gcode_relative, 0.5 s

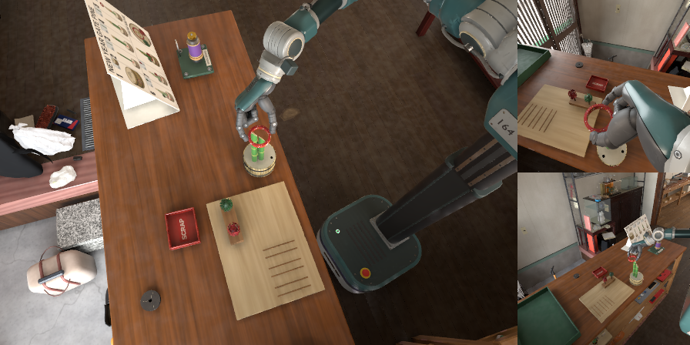R 446 -339 270, 6 54 -84, 97 -23 -8, 36, tips 15 11 124, 15 80 125, 6 45 64, -10 42 58, -22 41 52. Base. Camera 655 35 968, -21 -36 -91, -88 48 1

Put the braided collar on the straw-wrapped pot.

G91 G1 X-13.4 Y-34.0 Z-12.2 A3.8 B-5.6 C10.0 S21.3
